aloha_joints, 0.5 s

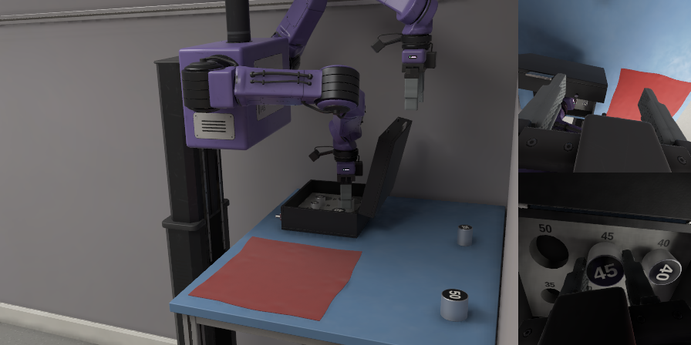R joints 90 -9 63 97 66 74 -109, 298 118 56, 0 0 -100, 25 -97 0, 44. L joints 150 -8 34 83 12 -81 60, 492 2 363, 0 0 -100, 0 -100 0, 94. Torso joints 816. Base. Camera 667 -1396 608, -37 89 -28, 93 37 -5
[2.626, -0.131, 0.589, 1.450, 0.211, -1.416, 1.053, 1.00, 1.570, -0.152, 1.096, 1.687, 1.147, 1.292, -1.901, 0.47, 0.816, 0.000, 0.000, 0.000]

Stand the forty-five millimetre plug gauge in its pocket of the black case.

[2.626, -0.131, 0.588, 1.450, 0.211, -1.415, 1.052, 1.00, 1.554, -0.158, 1.083, 1.672, 1.138, 1.280, -1.898, 0.36, 0.816, 0.000, 0.000, 0.000]
